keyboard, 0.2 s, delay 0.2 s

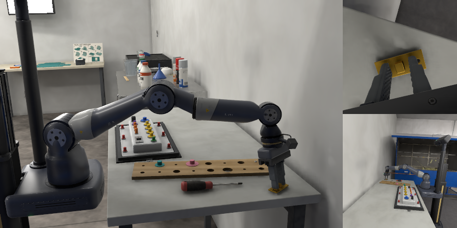R 325 509 1019, 14 98 -16, -73 -1 -68, 28. Base. Camera 531, -1 26 97, 100 3 0

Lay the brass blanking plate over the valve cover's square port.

> s1 x26
